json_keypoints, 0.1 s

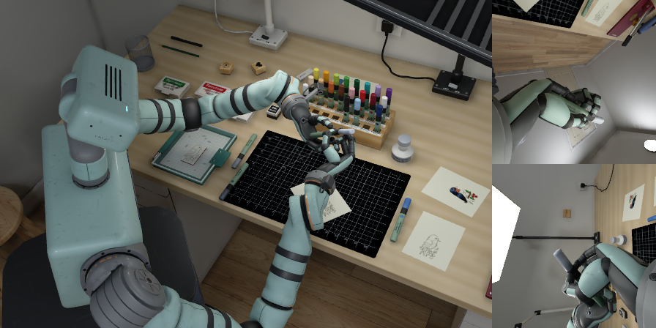R 576 36 328, 19 81 56, 88 12 -46, 4, tips 15 26 90, 15 48 91, 6 38 53. L 562 50 303, 32 -77 55, 23 62 75, 16, tips 13 -25 105, 18 -54 105, 3 -54 105. Camera 239 -738 1195, 11 65 -75, 96 -27 -10
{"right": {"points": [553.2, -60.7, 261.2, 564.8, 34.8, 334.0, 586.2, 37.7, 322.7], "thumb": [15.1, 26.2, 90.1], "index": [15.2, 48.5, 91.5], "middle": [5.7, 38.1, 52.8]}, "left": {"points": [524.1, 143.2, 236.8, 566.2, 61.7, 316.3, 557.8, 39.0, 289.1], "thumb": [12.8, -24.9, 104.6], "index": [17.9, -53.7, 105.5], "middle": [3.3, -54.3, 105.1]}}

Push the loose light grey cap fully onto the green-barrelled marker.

{"right": {"points": [552.9, -60.2, 260.9, 566.5, 35.5, 332.7, 584.0, 37.8, 323.4], "thumb": [15.8, 35.1, 86.2], "index": [16.3, 40.4, 87.5], "middle": [5.7, 37.6, 53.5]}, "left": {"points": [524.4, 142.4, 237.4, 565.3, 58.0, 313.4, 559.2, 41.3, 293.3], "thumb": [12.7, -30.0, 104.6], "index": [17.9, -47.6, 105.5], "middle": [3.3, -49.2, 105.1]}}
